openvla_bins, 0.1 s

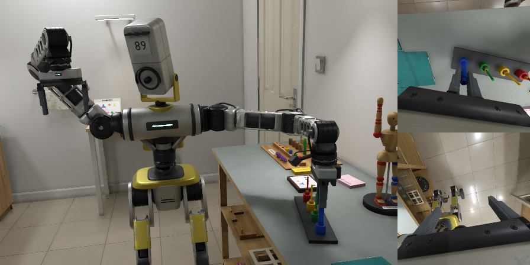R -405 -71 1023, 5 97 24, -99 8 -11, 110. L 354 200 967, 5 97 24, 14 -25 96, 14. Base. Camera 559, -5 -97 -24

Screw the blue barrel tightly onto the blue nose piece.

128 128 128 128 128 128 255 128 128 128 130 169 138 21 128 128 128
